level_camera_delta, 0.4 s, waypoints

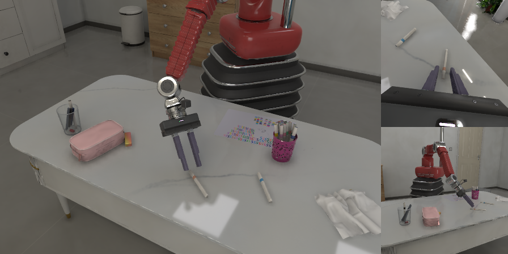R 0 720 807, 28 74 -61, -91 0 -42, 36. Camera 765, 0 57 82, 100 1 0

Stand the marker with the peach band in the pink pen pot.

R499528502499501500464
